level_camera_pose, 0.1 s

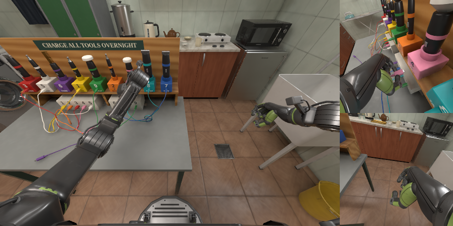R 372 390 336, -43 89 16, 27 -4 96, 16, tips 17 25 107, 17 69 108, 7 43 74, -10 40 66, -21 39 59. L -235 405 537, -2 90 44, 100 4 -3, 4, tips 19 -33 107, 18 -58 109, 6 -46 62, -10 -43 55, -22 -42 50. Base. Head 0 46. Camera 556, 0 72 69, 100 0 0
R593597334457589516527496596016t500500500i500500500m500500500r500500500l500500500 L441601384498590544600504497004t500500500i500500500m500500500r500500500l500500500 B500500500 E500500

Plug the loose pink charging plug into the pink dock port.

R593597334457589516526496596016t499500500 L441601387499591542600503496000t501484490i504517489 E499500
